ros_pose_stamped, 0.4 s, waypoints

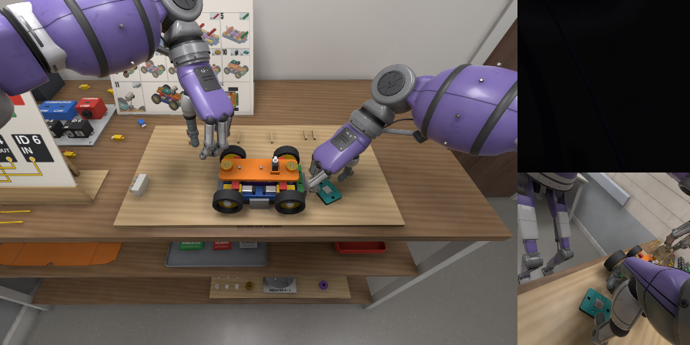R 491 -151 836, 0 0 -100, -45 89 1, 31, tips 16 15 108, 16 79 108, 6 43 74, -10 40 66. L 500 107 947, -11 22 -97, 69 72 9, 19, tips 15 -29 125, 24 -64 126, 6 -64 125, -10 -41 66. Base. Head 0 50. Camera 179 0 1255, 64 0 -77, 0 -100 0
right_pose: {position: {x: 0.4908, y: -0.1507, z: 0.8359}, orientation: {x: 0.233, y: -0.972, z: -0.003, w: 0.002}}
right_gripper: {position: 0.0310}
right_thumb: {thumb_x: 0.0160, thumb_y: 0.0150, thumb_z: 0.1077}
right_index: {index_x: 0.0158, index_y: 0.0786, index_z: 0.1085}
right_middle: {middle_x: 0.0062, middle_y: 0.0434, middle_z: 0.0743}
right_ring: {ring_x: -0.0101, ring_y: 0.0403, ring_z: 0.0660}
left_pose: {position: {x: 0.5003, y: 0.1067, z: 0.9473}, orientation: {x: -0.365, y: -0.923, z: -0.084, w: 0.093}}
left_gripper: {position: 0.0194}
left_thumb: {thumb_x: 0.0152, thumb_y: -0.0294, thumb_z: 0.1246}
left_index: {index_x: 0.0239, index_y: -0.0639, index_z: 0.1256}
left_middle: {middle_x: 0.0064, middle_y: -0.0637, middle_z: 0.1253}
left_ring: {ring_x: -0.0100, ring_y: -0.0405, ring_z: 0.0659}
base: {forward: 0.0000, left: 0.0000, turn_left: 0.000}
head: {pan: 0.001, tilt: 0.874}

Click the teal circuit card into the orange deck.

right_pose: {position: {x: 0.4907, y: -0.1506, z: 0.8359}, orientation: {x: 0.233, y: -0.972, z: -0.003, w: 0.002}}
right_gripper: {position: 0.0313}
right_thumb: {thumb_x: 0.0156, thumb_y: 0.0145, thumb_z: 0.1077}
right_index: {index_x: 0.0153, index_y: 0.0785, index_z: 0.1085}
right_middle: {middle_x: 0.0062, middle_y: 0.0434, middle_z: 0.0744}
right_ring: {ring_x: -0.0100, ring_y: 0.0403, ring_z: 0.0661}
left_pose: {position: {x: 0.5017, y: 0.1839, z: 0.9266}, orientation: {x: -0.548, y: -0.813, z: -0.143, w: 0.139}}
left_gripper: {position: 0.0197}
left_thumb: {thumb_x: 0.0153, thumb_y: -0.0287, thumb_z: 0.1246}
left_index: {index_x: 0.0238, index_y: -0.0640, index_z: 0.1257}
left_middle: {middle_x: 0.0064, middle_y: -0.0642, middle_z: 0.1253}
base: {forward: 0.0001, left: 0.0001, turn_left: 0.000}
